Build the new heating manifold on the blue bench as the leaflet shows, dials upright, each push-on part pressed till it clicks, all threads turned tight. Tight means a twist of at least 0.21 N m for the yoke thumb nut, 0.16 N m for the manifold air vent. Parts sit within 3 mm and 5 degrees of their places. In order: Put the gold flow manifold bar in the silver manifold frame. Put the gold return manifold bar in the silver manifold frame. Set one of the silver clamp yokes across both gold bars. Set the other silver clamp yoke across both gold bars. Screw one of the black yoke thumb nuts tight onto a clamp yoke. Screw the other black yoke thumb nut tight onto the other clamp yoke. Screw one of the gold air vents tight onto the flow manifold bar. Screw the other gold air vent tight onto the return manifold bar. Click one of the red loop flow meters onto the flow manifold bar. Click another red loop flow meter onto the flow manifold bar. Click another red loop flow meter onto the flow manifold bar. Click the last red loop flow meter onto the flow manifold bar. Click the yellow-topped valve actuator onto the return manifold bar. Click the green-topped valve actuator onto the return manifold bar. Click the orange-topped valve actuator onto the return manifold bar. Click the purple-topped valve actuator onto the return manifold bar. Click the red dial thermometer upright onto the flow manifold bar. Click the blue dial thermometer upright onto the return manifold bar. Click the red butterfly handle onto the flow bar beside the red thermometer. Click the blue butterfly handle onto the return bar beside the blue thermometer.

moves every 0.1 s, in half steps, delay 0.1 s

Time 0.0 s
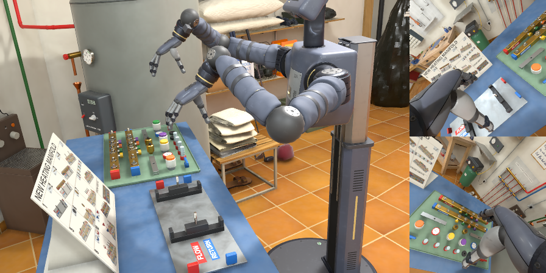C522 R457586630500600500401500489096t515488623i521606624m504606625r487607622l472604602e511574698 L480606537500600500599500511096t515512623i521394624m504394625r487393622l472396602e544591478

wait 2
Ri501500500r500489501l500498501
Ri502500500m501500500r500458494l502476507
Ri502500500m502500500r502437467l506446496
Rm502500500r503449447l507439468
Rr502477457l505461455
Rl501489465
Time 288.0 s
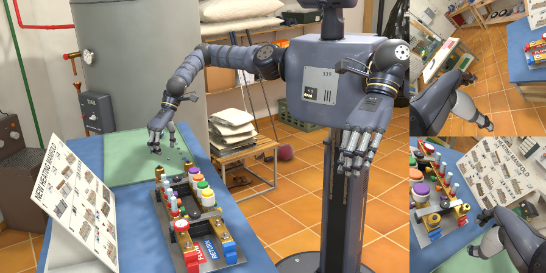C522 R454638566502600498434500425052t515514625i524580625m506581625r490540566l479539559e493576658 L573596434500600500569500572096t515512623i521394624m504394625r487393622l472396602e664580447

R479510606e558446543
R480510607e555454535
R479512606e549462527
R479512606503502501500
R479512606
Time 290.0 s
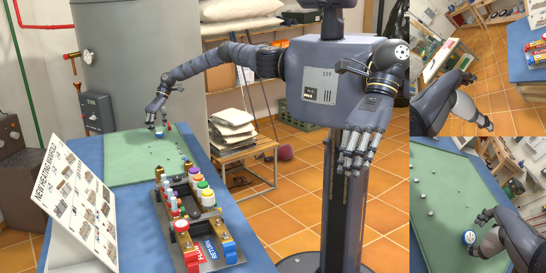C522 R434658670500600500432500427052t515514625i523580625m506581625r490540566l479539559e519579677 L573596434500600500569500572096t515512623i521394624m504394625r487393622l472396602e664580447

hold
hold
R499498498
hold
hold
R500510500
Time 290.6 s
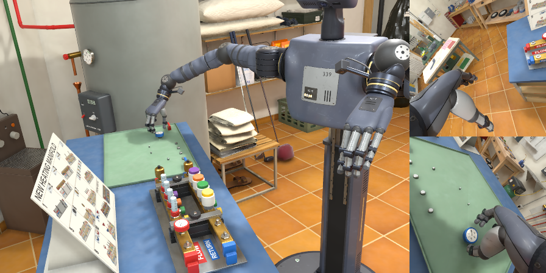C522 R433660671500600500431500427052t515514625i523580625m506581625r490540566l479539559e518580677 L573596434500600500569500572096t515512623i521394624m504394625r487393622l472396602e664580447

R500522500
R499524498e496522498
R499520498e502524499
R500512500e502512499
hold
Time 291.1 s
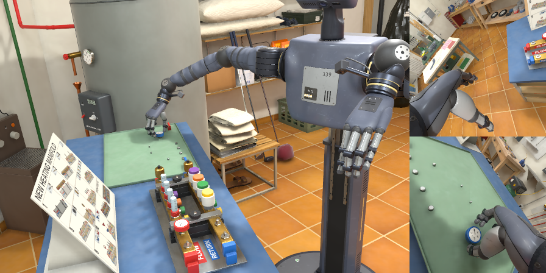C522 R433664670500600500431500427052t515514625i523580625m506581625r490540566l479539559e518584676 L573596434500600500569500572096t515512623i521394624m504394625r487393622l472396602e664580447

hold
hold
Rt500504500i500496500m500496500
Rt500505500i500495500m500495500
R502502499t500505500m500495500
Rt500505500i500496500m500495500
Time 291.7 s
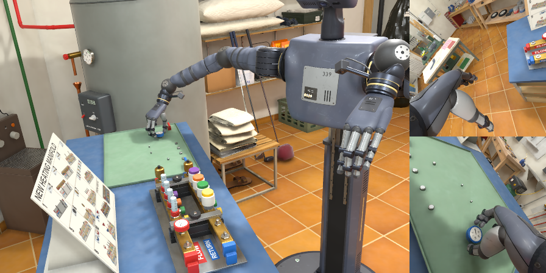C522 R433665670500600500431500427045t515517625i523576625m506577625r490540566l479539559e518584676 L573596434500600500569500572096t515512623i521394624m504394625r487393622l472396602e664580447

Rt500505500i500496500m500495500
Rt500505499i500496500m500495500
Rt500500499i500496500m500495500
Rt500506499i500498500m500498499
Rt501518496i499493498m500493497r500501498l500500498
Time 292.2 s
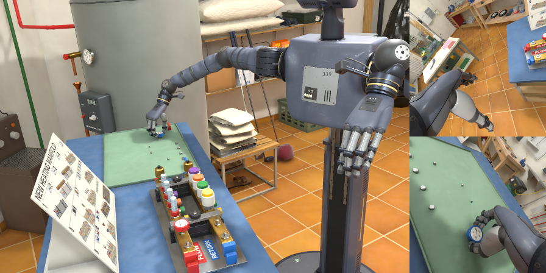C522 R433665670500600500431500427037t515520624i524572625m506571626r490540566l479539559e518584676 L573596434500600500569500572096t515512623i521394624m504394625r487393622l472396602e664580447

Rt503531491i499489497m500489495r500500497
R500496500t503532490i498486496m500486495l500500497
R499478498i498485496m500485495r500500497
R502458492r500500497l501501498
R511444468r500500497l501501498
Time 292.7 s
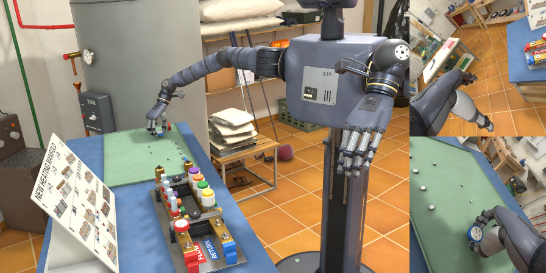C522 R433663670500600500431500427033t515523624i523571625m506571625r490540563l479539557e518584676 L573596434500600500569500572096t515512623i521394624m504394625r487393622l472396602e664580447

R521440441r500500497l501501498
R528450418
R532464404r500501497l500500498
R533474399498498501500
R532480397l500500498
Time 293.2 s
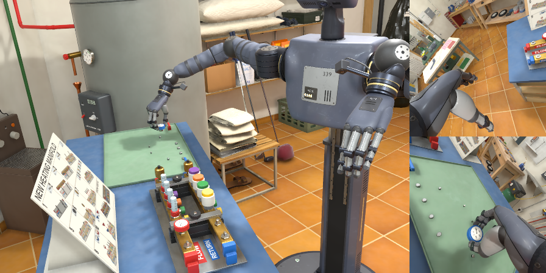C522 R439650653500600501431501427033t515523624i524571625m506571625r491540559l479540554e526573680 L574596434500600500569500572096t515512623i521394624m504394625r487393622l472396602e664580447

R532484397
R534484396r499501499l500501499
R534484396
R534484396499498498500
R534486396r500501499l500501499
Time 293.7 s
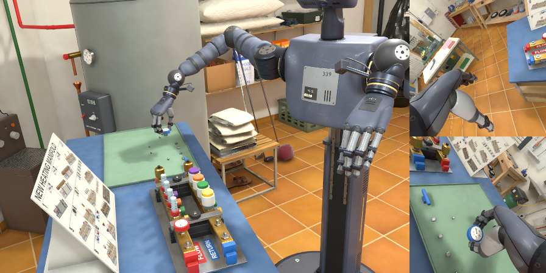C522 R448645625499600500432500427033t515523624i524571625m506571625r490542557l479541552e525562678 L573596434500600500569500572096t515512623i521394624m504394625r487393622l472396602e664580447

R534486396
R534484396
R534484396
R532484397500500500500
R532484397
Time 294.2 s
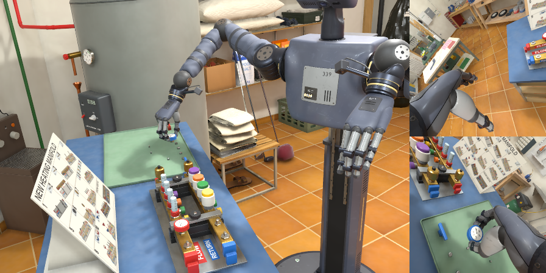C522 R458641594500600500433500426033t515523624i524571625m506571625r490542556l478542551e512557671 L573596434500600500569500572096t515512623i521394624m504394625r487393622l472396602e664580447

R533484399498500501500
R533484399
R532482397
R532482397500498500500
R532484397
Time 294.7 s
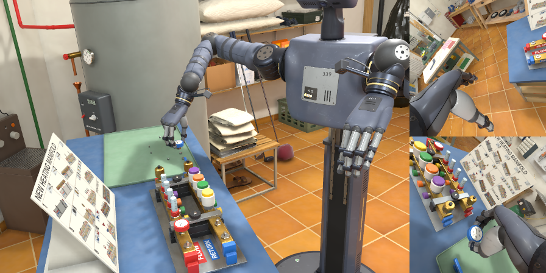C522 R466637569500600500433500425033t515523624i524571625m506571625r490542556l478542551e500569664 L573596434500600500569500572096t515512623i521394624m504394625r487393622l472396602e664580447

R534486396
R534484396
R532484397
R534484396e450556383
R535484398500498500500
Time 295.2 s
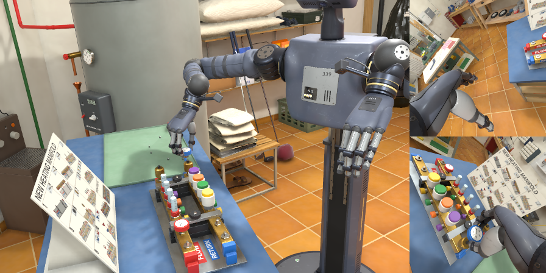C522 R475632538500600500434500425033t515523624i524571625m506571625r490542556l478542551e479593634 L573596434500600500569500572096t515512623i521394624m504394625r487393622l472396602e664580447

R535484398
R535486398
R534484396
R534484396
R535484398
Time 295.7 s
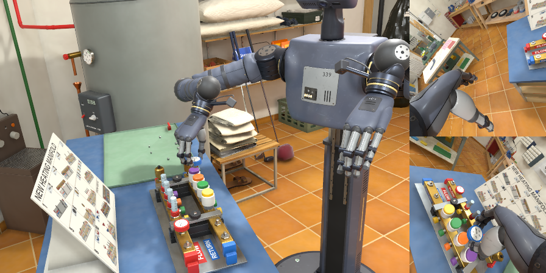C522 R484628513500600500435500424033t515523624i524571625m506571625r490542556l478542551e474600606 L573596434500600500569500572096t515512623i521394624m504394625r487393622l472396602e664580447

R535486398498498501500e512494391
R533492399
R532504402
R530524410
R526544422
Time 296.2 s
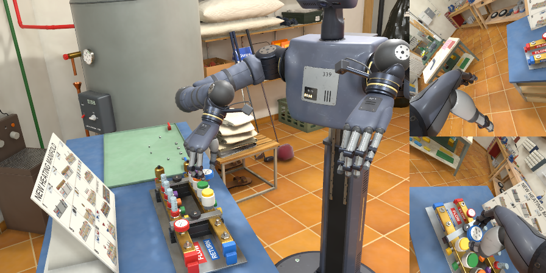C522 R493626485500600500435500424033t515523624i523571625m506571625r490542556l478542551e479600576 L573596434500600500569500572096t515512623i521394624m504394625r487393622l472396602e664580447

R518564445
R508576467
R504570486
R501550497
R501526502500498500500e500506507
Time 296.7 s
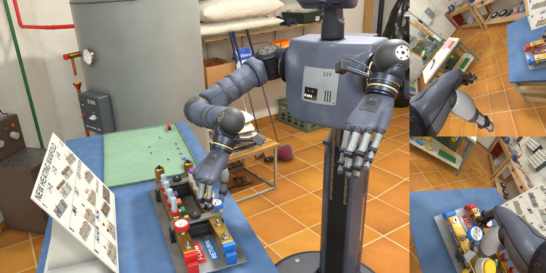C522 R497642471500600500435500424033t515523624i523571625m506571625r490542556l478542551e486607566 L573596433500600500569500572096t515512623i521394624m504394625r487393622l472396602e664580447

hold
hold
hold
R501504502498500497500
R501508502499502494500
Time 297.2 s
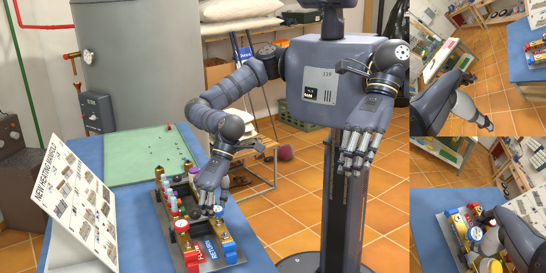C522 R497645472500600500436500423033t515523624i523571625m506571625r490542556l478542551e486608567 L573596434500600500569500572096t515512623i521394624m504394625r487393622l472396602e664580447

R501508502
R501508502499500498500
R503508501
R500508500
hold
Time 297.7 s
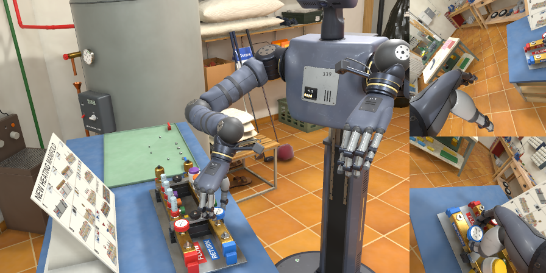C522 R498648472502600499436501424033t515523624i524571625m506571625r490542556l478542551e486609568 L573596434500600500569500572096t515512623i521394624m504394625r487393622l472396602e664580447

hold
R501504502
hold
Rt503535487i498482495m499483494
R501512502t504542482i498479494m499479492
R501520502t505543481i498478493m499479491
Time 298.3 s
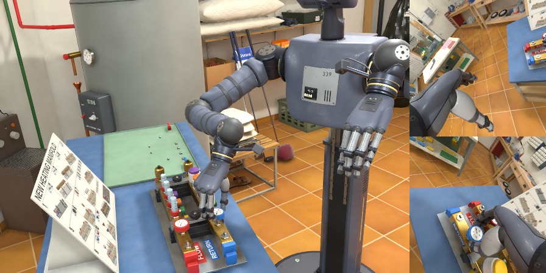C522 R497648472502600499436501424033t515523624i524571625m506571625r490542556l478542551e486610568 L573596434500600500569500572096t515512623i521394624m504394625r487393622l472396602e664580447

R501526502
R498534501m500478491
R498538501
R499542503
R498544501
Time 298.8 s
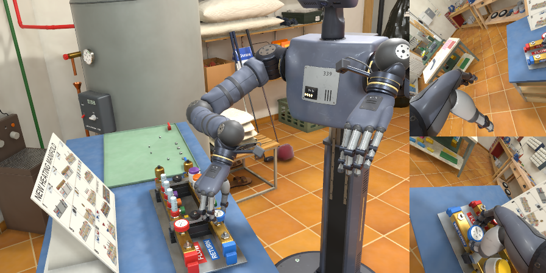C522 R498650472502600497436499424032t515524624i525570625m505570624r490542556l478542551e487611568 L574595434500600500569500572096t515512623i521394624m504394625r487393622l472396602e664580447

R498544501
hold
R499532503t505544480m500480493r500501500
R499520503
R499510503
